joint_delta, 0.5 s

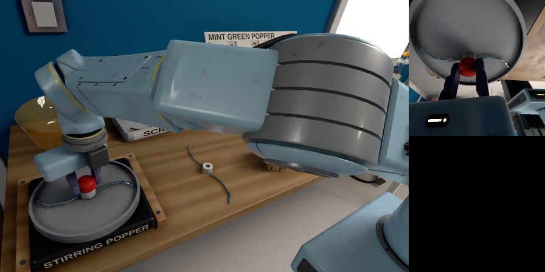R joints -77 67 -57 68 30 85 161, 459 512 79, 0 0 -100, 28 -96 0, 30. Torso joints 498. Camera 75 541 440, 67 -48 -57, -51 -85 11

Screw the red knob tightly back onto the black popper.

R493505486505509511553512
